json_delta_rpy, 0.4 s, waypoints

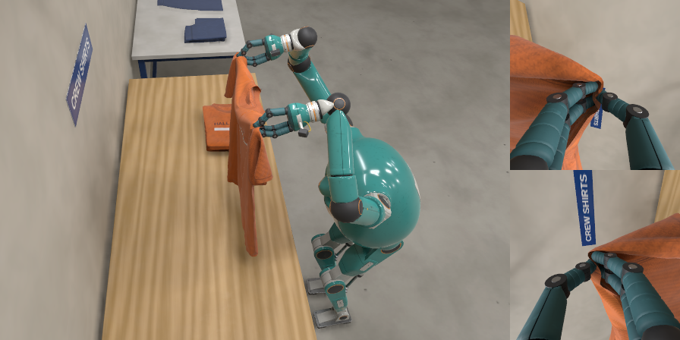R 498 -191 1521, 96 -2 -27, -27 0 -96, 0, tips 0 -4 145, 12 3 147, -12 4 147. L 490 189 1522, 97 1 -25, 25 0 97, 0, tips 0 8 145, 12 -4 147, -12 -3 147. Base. Camera 664 1175 2375, -12 -69 -72, -99 14 3

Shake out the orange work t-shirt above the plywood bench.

{"right": {"position": {"x": -0.1, "y": -0.2, "z": 0.4}, "thumb": {"thumb_x": 0.0, "thumb_y": 28.9, "thumb_z": -19.5}, "index": {"index_x": 0.0, "index_y": -23.9, "index_z": -13.9}, "middle": {"middle_x": 0.0, "middle_y": -24.6, "middle_z": -14.0}}, "left": {"position": {"x": -0.3, "y": -0.2, "z": 0.2}, "rotation": {"roll": -0.1, "pitch": 0.0, "yaw": 0.0}, "thumb": {"thumb_x": 0.0, "thumb_y": -29.1, "thumb_z": -18.7}, "index": {"index_x": 0.0, "index_y": 24.1, "index_z": -14.1}, "middle": {"middle_x": 0.0, "middle_y": 23.1, "middle_z": -13.7}}, "base": {"forward": 0.0, "left": 0.1, "turn_left": 0.0}}
